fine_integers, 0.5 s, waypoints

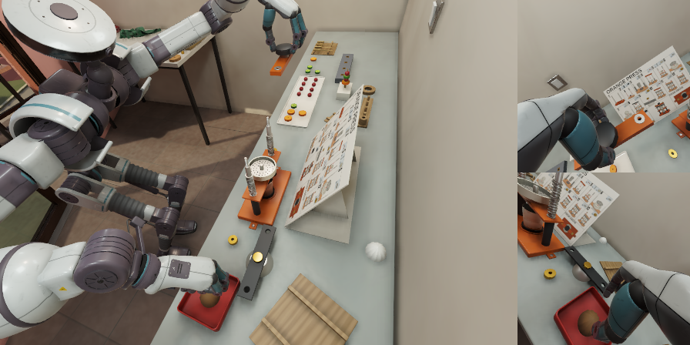R 551 -555 80, 1 -3 -100, 100 4 1, 36, tips 22 19 153, 22 97 155, 9 54 90. L 765 106 363, 1 0 -100, -95 31 -1, 47, tips 22 -23 153, 34 -91 155, 9 -90 154. Base. Camera 755 -737 697, -11 66 -74, 99 4 -11
55125,-55496,8021,21608,22425,-139,3567,2178,1917,15343,2181,9688,15513,882,5359,9013,76509,10560,36341,-18496,25364,-104,4747,2180,-2271,15310,3397,-9067,15478,942,-9047,15448,0,0,0

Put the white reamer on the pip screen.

73468,-52890,9211,15413,26112,-600,3577,2094,1905,15344,2174,9716,15513,882,5474,9226,76522,10572,36323,-18505,25371,-90,3254,2368,-5167,14614,3256,-7564,15178,917,-7818,15112,-6,7,3
